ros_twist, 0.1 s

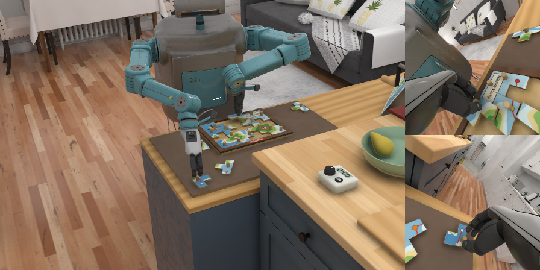R 766 -155 59, 0 0 -100, 99 -17 0, 18, tips 15 30 125, 24 63 125, 6 63 125. L 376 92 57, 0 0 -100, 97 -23 0, 5, tips 16 -36 125, 24 -56 126, 7 -55 126. Base. Camera 2191 -370 968, -87 15 -48, 20 98 -6

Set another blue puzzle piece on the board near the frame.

right_twist: {linear: {x: 0.000, y: 0.000, z: 0.000}, angular: {x: 0.00, y: 0.00, z: 0.00}}
right_gripper: {position: 0.018}
right_thumb: {thumb_x: 0.000, thumb_y: 0.000, thumb_z: 0.000}
right_index: {index_x: 0.000, index_y: 0.000, index_z: 0.000}
right_middle: {middle_x: 0.000, middle_y: 0.000, middle_z: 0.000}
left_twist: {linear: {x: -0.002, y: -0.011, z: -0.002}, angular: {x: -0.08, y: 0.01, z: -0.18}}
left_gripper: {position: 0.000}
left_thumb: {thumb_x: 0.000, thumb_y: 0.000, thumb_z: 0.000}
left_index: {index_x: 0.000, index_y: 0.000, index_z: 0.000}
left_middle: {middle_x: 0.000, middle_y: 0.000, middle_z: 0.000}
cmd_vel: {linear: {x: 0.000, y: 0.000}, angular: {z: 0.00}}
